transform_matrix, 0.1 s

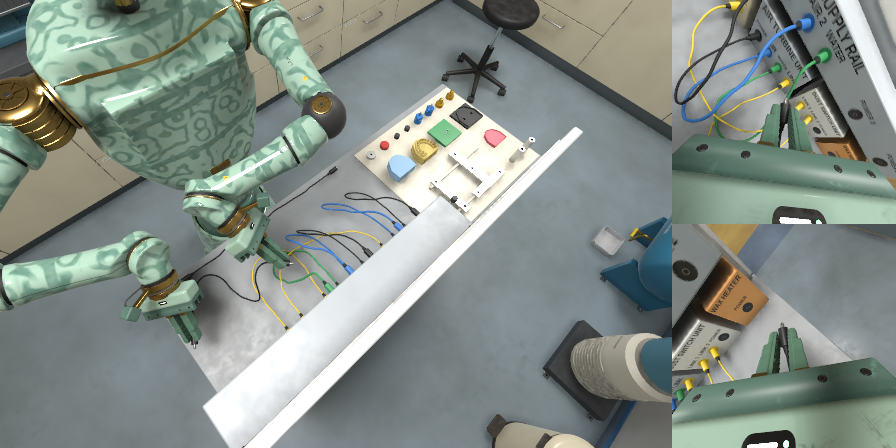R 472 -290 97, 69 -20 -70, -51 -82 -27, 13. L 481 -44 150, 74 24 -63, 58 -71 40, 13. Base. Camera 718 -127 855, -29 31 -91, 67 75 4
right matrix: 0.516 -0.508 0.690 0.472 -0.537 -0.819 -0.203 -0.290 0.668 -0.266 -0.695 0.097; gripper: 0.013
left matrix: 0.349 0.580 0.736 0.481 0.665 -0.707 0.242 -0.044 0.660 0.405 -0.632 0.150; gripper: 0.013
base: 0.000 0.000 0.000

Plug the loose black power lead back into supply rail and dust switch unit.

right matrix: 0.574 -0.385 0.723 0.493 -0.473 -0.876 -0.091 -0.262 0.669 -0.290 -0.685 0.097; gripper: 0.000
left matrix: 0.439 0.435 0.786 0.498 0.629 -0.774 0.078 -0.065 0.642 0.460 -0.613 0.158; gripper: 0.000
